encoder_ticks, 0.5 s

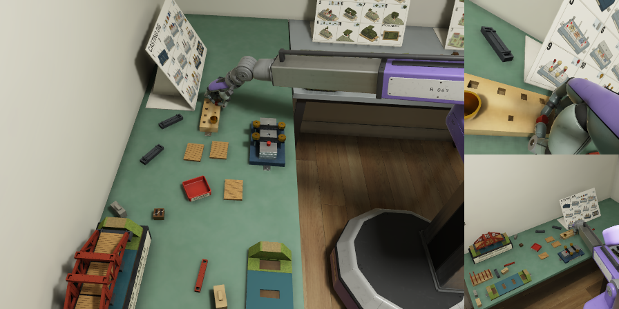R joints 19 77 301 -6 -40 12, 877 -283 21, 1 2 -100, 89 -46 0, 0, tips 18 35 103, 19 60 104, 7 34 83, -9 30 75, -17 31 66. Torso joints 702. Base. Camera 758 807 975, 3 -66 -75, -100 -7 2
2265,2921,301,1977,1592,2184,0,18,35,103,19,60,104,7,34,83,-9,30,75,-17,31,66,702,0,0,2048

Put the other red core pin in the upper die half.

2265,2936,297,1978,1577,2182,0,18,37,102,20,56,102,7,33,76,-8,29,68,-16,31,62,702,0,0,2048
